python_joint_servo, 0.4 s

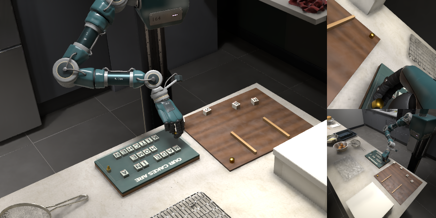R joints 36 48 -79 123 10 -66 67, 408 -61 55, 1 1 -100, 96 28 1, 8, tips 14 34 124, 24 58 126, 6 56 125, -10 43 56, -22 42 51. Torso joints 890. Base. Camera 1938 -491 1268, -80 20 -57, 29 95 -7
arm.servo_j([0.635, 0.835, -1.382, 2.144, 0.170, -1.148, 1.174])
arm.gripper.move(0.008)
arm.move_thumb(0.014, 0.034, 0.124)
arm.move_index(0.024, 0.058, 0.126)
arm.move_middle(0.006, 0.056, 0.125)
arm.move_ring(-0.010, 0.043, 0.056)
arm.move_little(-0.022, 0.042, 0.051)
torso.move(0.890)
base.move(0.000, 0.000, 0.000)

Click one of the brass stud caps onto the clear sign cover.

arm.gripper.move(0.012)
arm.move_thumb(0.014, 0.032, 0.124)
arm.move_index(0.023, 0.061, 0.126)
arm.move_middle(0.006, 0.059, 0.126)
arm.move_ring(-0.010, 0.043, 0.055)
